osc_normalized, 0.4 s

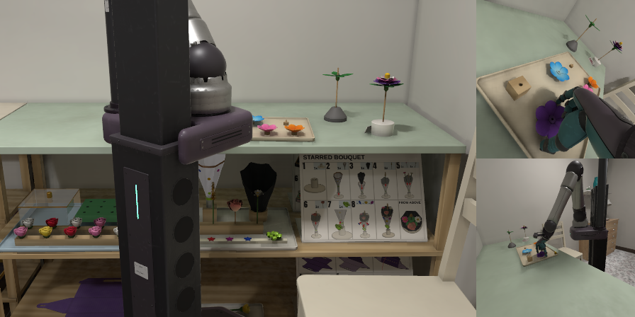R 382 248 800, -3 1 -100, 82 -57 -3, 55, tips 15 -1 124, 15 95 125, 7 43 74, -10 40 66, -21 39 59. Base. Camera -875 -860 1243, 74 59 -31, 63 -78 1

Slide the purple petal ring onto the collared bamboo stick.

[0.002, -0.001, -0.004, -0.004, -0.006, 0.000, -0.05, 0.000, 0.030, 0.000, 0.000, -0.043, 0.000, 0.000, 0.000, 0.000, 0.000, 0.000, 0.000, 0.000, 0.000, 0.000, 0.000, 0.000, 0.000]
